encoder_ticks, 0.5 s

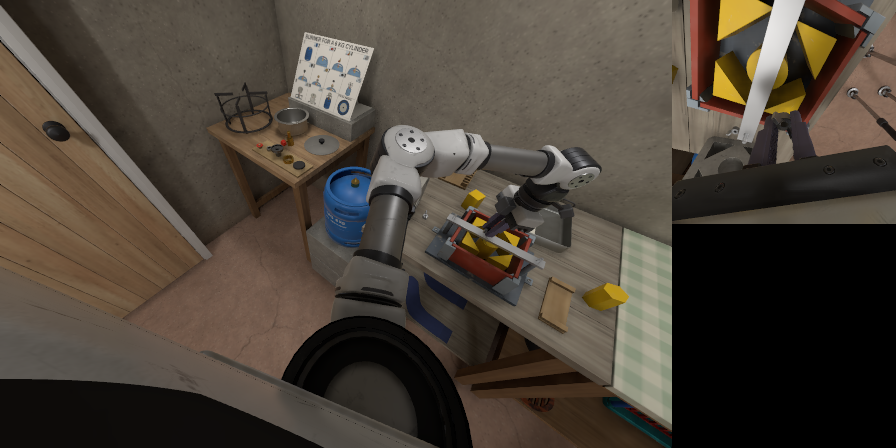R joints -9 101 100 83 81 92 5, 737 -266 928, 0 18 -98, -97 -22 -4, 17. Torso joints 648. Base. Camera 241 24 1432, 59 20 -79, 32 -95 0
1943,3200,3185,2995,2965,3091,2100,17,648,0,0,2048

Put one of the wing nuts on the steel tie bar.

2187,3162,3193,2746,2951,3125,2102,0,648,0,0,2048
